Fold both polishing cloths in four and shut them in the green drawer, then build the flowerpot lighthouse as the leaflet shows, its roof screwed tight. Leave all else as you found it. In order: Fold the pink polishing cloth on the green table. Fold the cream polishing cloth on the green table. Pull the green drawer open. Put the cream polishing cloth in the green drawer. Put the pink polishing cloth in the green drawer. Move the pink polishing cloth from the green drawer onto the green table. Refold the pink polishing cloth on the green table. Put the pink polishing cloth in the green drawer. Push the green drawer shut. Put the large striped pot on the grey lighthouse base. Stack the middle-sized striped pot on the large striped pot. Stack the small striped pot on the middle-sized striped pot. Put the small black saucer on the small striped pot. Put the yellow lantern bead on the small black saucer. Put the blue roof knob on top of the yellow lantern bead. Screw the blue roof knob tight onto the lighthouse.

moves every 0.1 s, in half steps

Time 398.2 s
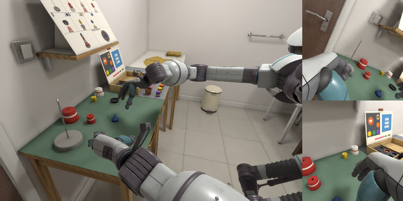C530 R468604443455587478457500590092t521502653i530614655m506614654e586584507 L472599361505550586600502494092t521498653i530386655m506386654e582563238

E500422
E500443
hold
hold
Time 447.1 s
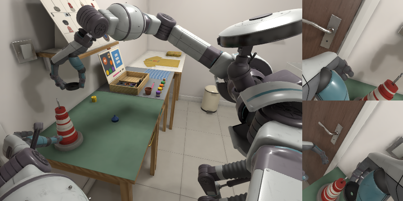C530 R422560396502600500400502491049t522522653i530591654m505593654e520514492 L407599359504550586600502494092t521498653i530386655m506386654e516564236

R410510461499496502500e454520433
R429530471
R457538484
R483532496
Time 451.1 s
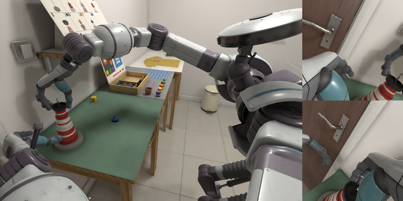C530 R409581391501600500401501490054t522520653i530593655m506595654e510526483 L407599359504550587600502494092t521498653i530386655m506386654e516563236

Rt500498500i500503500m500503500
Rt500494500i500508500m500507500
Rt500492500i499510500m500508500
Rt499495500i499507500m500505500
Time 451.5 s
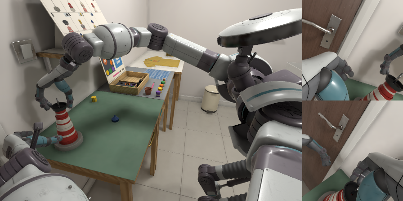C530 R409581391501600500401501490068t522514653i530602655m506602654e510526483 L407599359504550587600502494092t521498653i530386655m506386654e516563236

hold
hold
Rt500501500
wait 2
R500482500
R500460500
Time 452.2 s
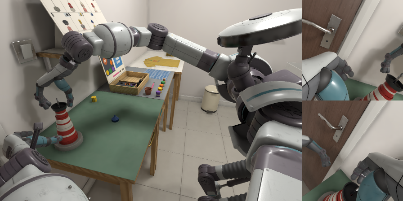C530 R409579391501600500401501490069t521514653i530603655m506603654e510526482 L406599359504550586600502494092t521498653i530386655m506386654e516564236

R500440498e506472490
R500436500e508468490
R500444500e506474490
R500462500e504480493
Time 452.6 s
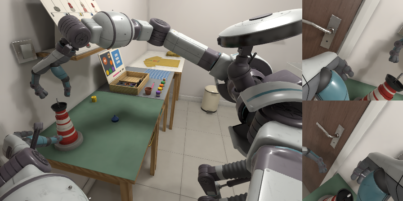C530 R409567391501600500401501490069t521514653i530603655m506603654e512520481 L407599359504550587600502494092t521498653i530386655m506386654e516564236

R498480500e501492496
hold
hold
hold
hold
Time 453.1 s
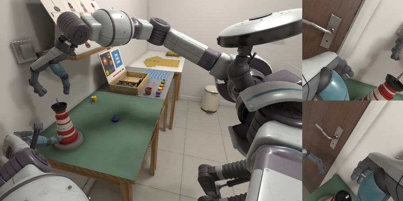C530 R409565391501600500401501490069t521514653i530603655m506603654e512519480 L406599359504550587600502494092t521498653i530386655m506386654e516564236

Rt500497501i499504501m500494498
Rt500489501i497512501m500475487
Rt500483501i494521500m501458465
Rt500481500i493520498m502460446
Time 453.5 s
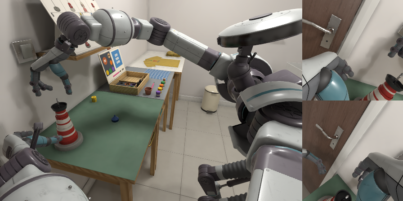C530 R409565391501600500401501490073t521501654i525620656m507569631e512519480 L406599359504550587600502494092t521498653i530386655m506386654e516564236

Rt500483498m502477453
Rt500489498i497506498
Rm501499491
hold
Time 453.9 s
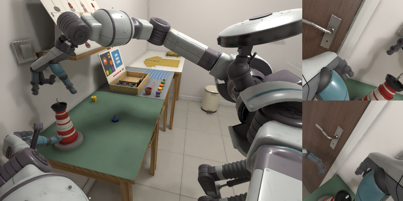C530 R409565391501600500401501490084t521487652i521628653m508555594e512519480 L407599359504550587600502494092t521498653i530386655m506386654e516564236

R504500501t500502501i500498501
R527496510498502500500t500505501i500495501
R554494519496506501500t500509501i500491501
R578504532494510501500t500511501i500490501e542486568
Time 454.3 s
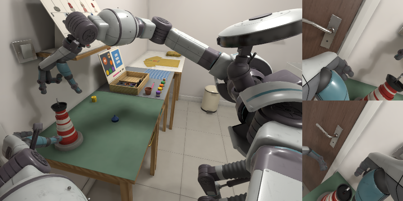C530 R416565393500600498400500493075t521492653i521621655m509555593e515518485 L406599359504550587600502494092t521498653i530386655m506386654e516564236

R590522539492512502500t500511500i500490500e549492578
R586544546490514501500t500508500i500490500e548510583
R575564551491514498500i500489500e545524581
R557576562491512498500t500501498i500489500e542536576
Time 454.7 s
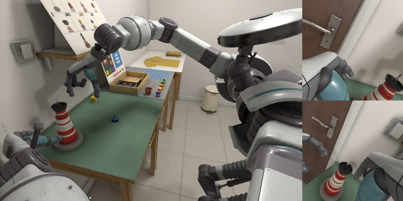C530 R434575403497600492400498503058t521502653i522608655m509555593e525520503 L407599359504550587600502494092t521498653i530386655m506386654e516563236

R544578569492512500500t500504500i500489500e543540574
R530572579492512500500t500508500i500489500e545544571
R520566586492512500500t500511500i500489500e546546567
R509562593492512500500t500511500i500495500e549544564
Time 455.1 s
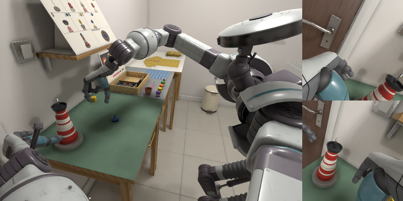C530 R439590420495599485401497512043t521511653i522594655m509555593e535529518 L407599359504550587600502494092t521498653i530386655m506386654e516564236

R500558597492512500500t500511500i500495500
R492550599494512500500t500511500i500497500
R486546600494512500500t500505500i500499500e550540549
R480540602492510502500t500504499i501492499m500500499e548532542
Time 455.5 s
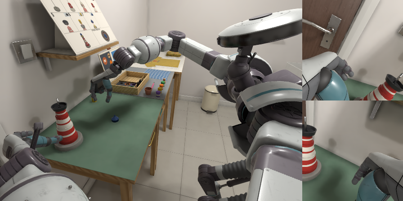C530 R437601442494598480402498521031t521522653i522592655m509555593e546538530 L406599359504550586600502494092t521498653i530386655m506386654e516564236

R477538603492510502500t500499500i500499500m500499500e544530536
R472534602492512502500t500503500m500499500
R470534601494512501500t500503500i500498500
R465530600494512501500t500512498i501490498m500500497
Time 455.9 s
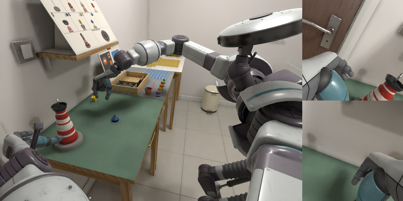C530 R431608464491597476404498528026t522524653i522588655m509554593e554545537 L407599359504550586600502494092t521498653i530386655m506386654e516563236

R462528601494510501500t500502500i500501500m500501500e520522515
R457524600494510501500e515518511
R452520597494510501500e505516505
R447516594493510504500e498514500
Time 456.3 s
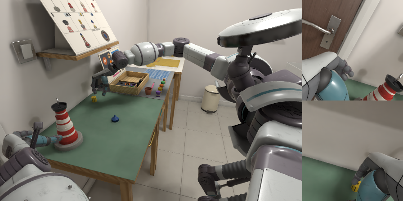C530 R421612485489595472406500535026t521526653i522590655m509555593e557550540 L407599359504550587600502494092t521498653i530386655m506386654e516563236

R448520589494510501500
R454512571496510501500
R467508548499506502500
R483502523
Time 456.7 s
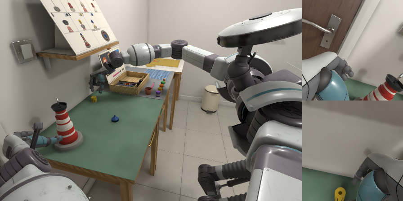C530 R412615498487594469408500540026t521526653i522590655m509555593e555553539 L406599359504550586600502494092t521498653i530386655m506386654e516563236

R495500505500502502500
hold
hold
hold
hold
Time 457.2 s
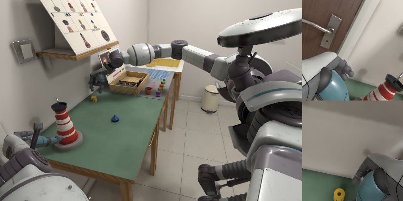C530 R412615498486594469409500541026t521526653i522590655m509555593e555553538 L406599359504550587600502494092t521498653i530386655m506386654e516563236

R496512491t500503500i500497500
R493526481t500504500i500496500m500500499
R491536473t500501500i500499500m500499500e485508491
R489536474t500501500i500498500e483506490
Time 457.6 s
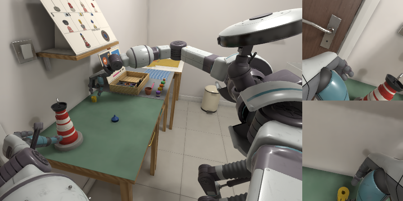C530 R411620495486594469409500541022t521529653i522587655m509555592e552555537 L407599359504550586600502494092t521498653i530386655m506386654e516563236

R490530476i500500501m500500501e483508490
R493526481i500499500e488510493
R497514488
Ri500500499
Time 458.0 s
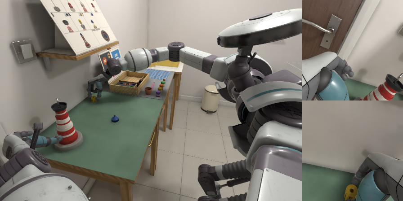C530 R409625491486594469409500541022t521528653i522587655m509554593e549557536 L406599359504550586600502494092t521498653i530386655m506386654e516564236

R500500500
Rt500501500i500498500
Rt500505500i500496500
hold
Ri501496500
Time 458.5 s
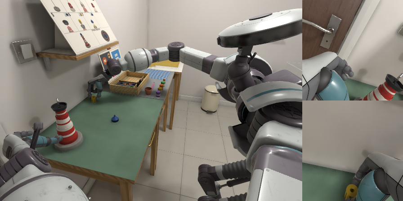C530 R409625491486594469409499541017t522532653i523584655m509554593e549557536 L406599359504550587600502494092t521498653i530386655m506386654e516564236

Rt500504500i501496500
Rt500499500i500501500
Rt501509498i501492498m500500498
Rt501519495i502482495m500499496
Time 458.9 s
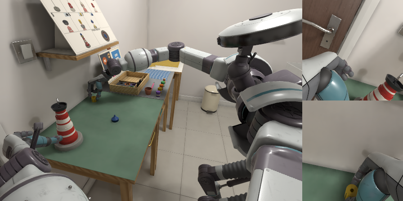C530 R409625491486594469409499541015t522533653i523583655m509555593e549557536 L407599359504550587600502494092t521498653i530386655m506386654e516564236

Rt502526492i504475492
Rm500500496
Rt502526492i504476492m500500496
Rm500500496
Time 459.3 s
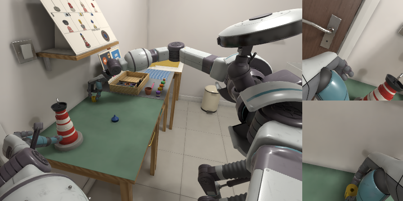C530 R409625491486594469409499541012t522535653i524581654m509554588e549557536 L407599359504550587600502494092t521498653i530386655m506386654e516564236

Rm500500496
R501496498i504475492m500500496
R508480490
R515460478m500500496
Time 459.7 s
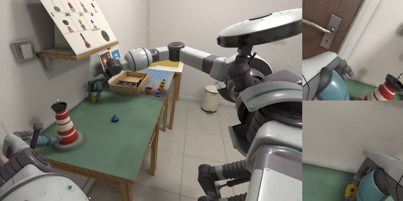C530 R410624490486594469409500541012t522535653i523581654m509554583e550556536 L406599359504550586600502494092t521498653i530386655m506386654e516564236

R532446455e512470505
R547442434e518464508
R556446420500500498500t503525492m500501498
R559454415
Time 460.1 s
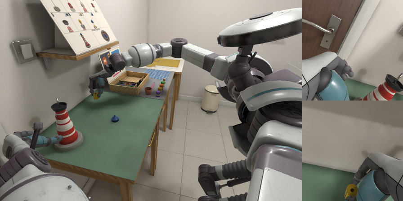C530 R419612477485594469409499541012t522535653i523581654m509554580e554550537 L407599359504550587600502494092t521498653i530386655m506386654e516563236

R557458415
R555452414e502472500
R552448413e496462491
R546442414e488464486
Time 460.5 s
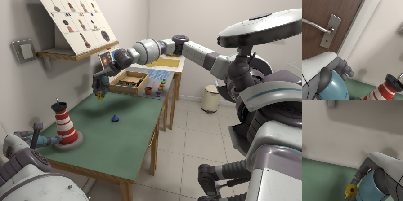C530 R431602459485594469409500541012t522535653i523581654m509555579e554544537 L406599359505550586600502494092t521498653i530386655m506386654e516564236

R540438414e483464484
R536436413e478460479
R532434414e472458472
R530436414500500498500e471454468
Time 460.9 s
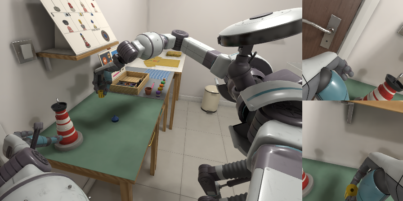C530 R439588441486594469409500541012t522535653i523581654m509555579e550536533 L407599359505550586600502494092t521498653i530386655m506386654e516563236

R525432413e468452463
R523430412e464450457
R515432412e461450452
R506432412e457452445
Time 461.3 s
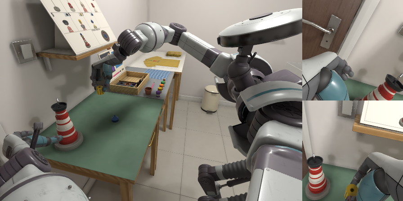C530 R444574422486594469409500541012t522535653i523581654m509555579e543525524 L407599359504550587600502494092t521498653i530386655m506386654e516563236

R492436411e453454438
R478438413e452456432
R456446416e448462425
R434456426e445474421
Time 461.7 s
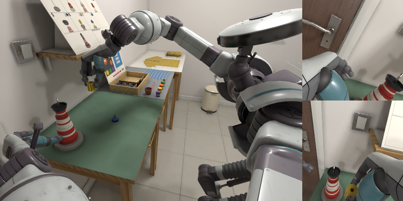C530 R440561403487594469409501541012t522535653i523581654m509555579e532516509 L407599359504550586600502494092t521498653i530386655m506386654e516564236

R413472444e446488425
R399488462
R393504478
R397516491e456526449
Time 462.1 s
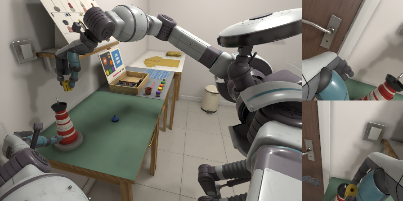C530 R420557393488594469409502541012t522535653i523581654m509555579e520516493 L407599359504550586600502494092t521498653i530386655m506386654e516563236

R425526498e471522468
R459534502e484520487
R484522504
hold
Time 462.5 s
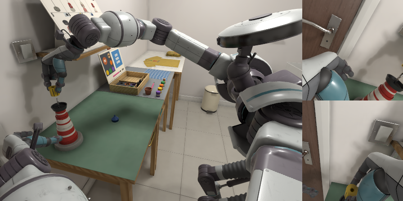C530 R409563393487594468409501541012t522535653i523581654m509555579e515520488 L406599359504550586600502494092t521498653i530386655m506386654e516564236

R500500502
hold
hold
hold
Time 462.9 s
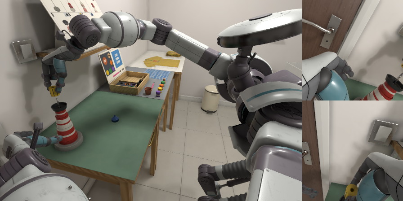C530 R409563393487594468409501541012t522535653i523581654m509555579e515520488 L406599359504550587600502494092t521498653i530386655m506386654e516564236

R502504500
R504506499
R504510499
R502510500
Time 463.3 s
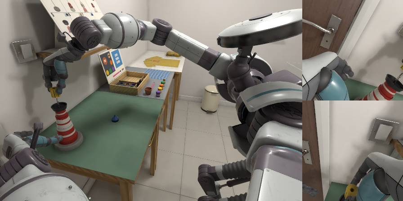C530 R409564393486594468409501541012t522535653i523581654m509555579e515521489 L407599359504550587600502494092t521498653i530386655m506386654e516564236

R500512500
R500510500
R500510500
R500510500
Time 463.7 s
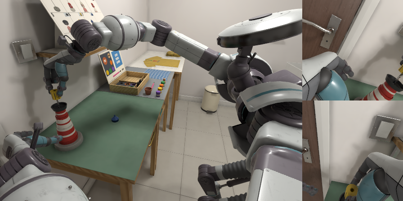C530 R409566393487594468409501541012t522535653i523581654m509555579e515522489 L406599359504550587600502494092t521498653i530386655m506386654e516564236

R500510500
hold
hold
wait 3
R501500498
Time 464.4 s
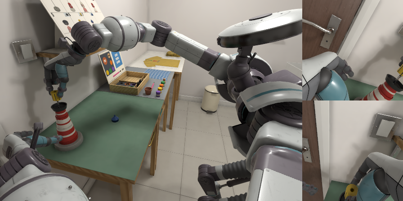C530 R409567393487594468409501541012t522535653i523581654m509555579e515523489 L407599359504550587600502494092t521498653i530386655m506386654e516564236

hold
hold
R500502500
R500518500
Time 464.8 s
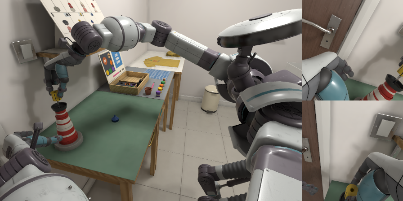C530 R409568392486594468409501541012t522535653i523581654m509555579e515523489 L407599359504550587600502494092t521498653i530386655m506386654e516564236

R500534500
R500540500e497514505
R498534500e499510504
R500522500e499508502
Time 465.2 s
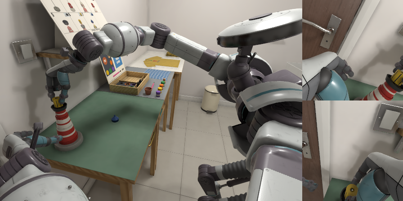C530 R409575393487594468409501541012t522535653i523581654m509555579e514526490 L406599359504550586600502494092t521498653i530386655m506386654e516564236

R502516500e499508502
R500506500e500502502
Rt502519495i503481495
Rt501507499i501494499
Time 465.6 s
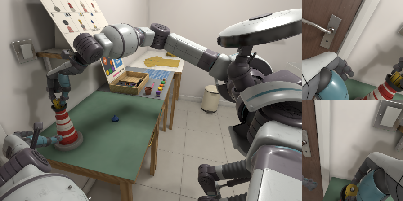C530 R409577393486594468409501541012t522535653i523581655m509555579e514527490 L407599359504550587600502494092t521498653i530386655m506386654e516564236

Rt500499500i500501500
hold
Rt500499500
Ri500500499
Rt500498500i500502500
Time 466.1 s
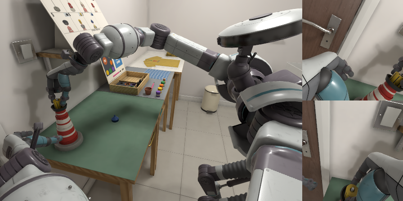C530 R409577392486594468409501541016t522533653i523583655m509555579e514526490 L407599359504550587600502494092t521498653i530386655m506386654e516564236

Rt500493500i499507500m500499504
Rt500490499i499510500m500500507
Rt500493500i499507500m500500507
Rm500500508
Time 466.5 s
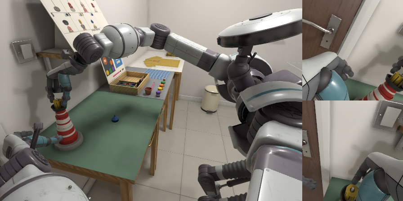C530 R409577392486594468409501541028t522525653i522592654m509555585e514526490 L407599359504550587600502494092t521498653i530386655m506386654e516564236

Rm500500507
hold
Rm500500503
hold
hold
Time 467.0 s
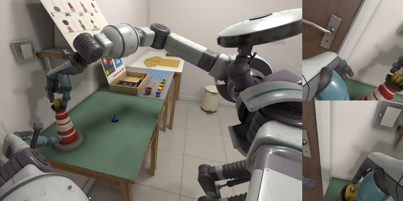C530 R409577392486594468409501541029t522524653i522592654m509554592e514526490 L407599359504550587600502494092t521498653i530386655m506386654e516564236

R502474500
R508446500t500498500i500502500
R531432498504494501500t500497500i500503500e518462506
R554440501508488500500e530456519
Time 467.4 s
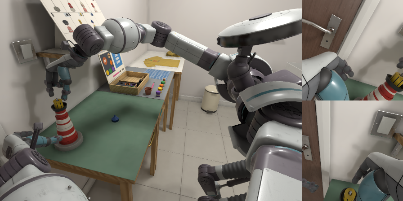C530 R412568392487594469408500540031t522523653i522594654m509554592e516522490 L406599359504550587600502494092t521498653i530386655m506386654e516564236

R579472509512484497500e534470535
R592510520514480497500e538488550
R590544531514480497500e537504557
R580562540512480497500e539516562
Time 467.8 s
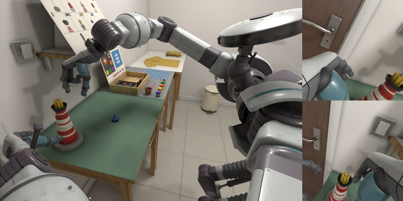C530 R430568396491597477404497527033t522521653i522595654m509554593e524518500 L407599359504550587600502494092t521498653i530386655m506386654e516564236

R568572547511482495500
R559578553511482495500
R550580558511482495500e535534557
R542580561512482497500e536534553
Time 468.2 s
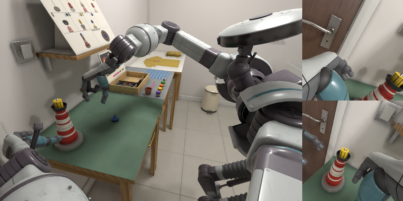C530 R443584408495599484401497514033t522521653i522595654m509554593e531525513 L406599359504550587600502494092t521498653i530386655m506386654e516563236

R537582563512484497500e536536551
R533584564509484496500e535540547
R529580565510484498500e539540550
R527582567510486498500e538540544
